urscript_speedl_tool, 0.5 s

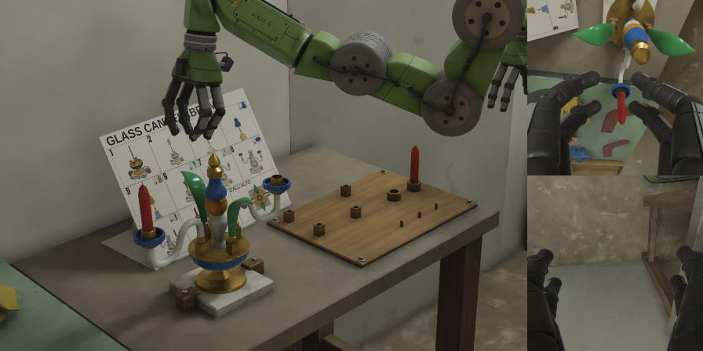R 602 717 2070, 0 100 0, -77 0 -64, 126, tips 18 -74 147, 18 74 147, -18 74 147, -18 -74 147. L -152 573 1527, -15 97 -17, 75 0 -66, 32, tips 19 24 147, 18 -24 147, -18 -24 147, -18 24 147. Base. Camera 1692, -1 40 92, 100 3 0

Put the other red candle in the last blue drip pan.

speedl(in_tool([0.000, -0.001, 0.000, 0.00, 0.00, 0.00]), a=5) # right
rq_move(0) # right
set_thumb([0.000, 0.000, 0.000]) # right
set_index([0.000, 0.000, 0.000]) # right
set_middle([0.000, 0.000, 0.000]) # right
set_ring([0.000, 0.000, 0.000]) # right
speedl(in_tool([0.291, -0.013, -0.026, 0.03, 0.01, 0.13]), a=5) # left
rq_move(190) # left
set_thumb([0.000, 0.000, 0.000]) # left
set_index([0.000, 0.000, 0.000]) # left
set_middle([0.000, 0.000, 0.000]) # left
set_ring([0.000, 0.000, 0.000]) # left
set_base([0.000, 0.000, 0.000])
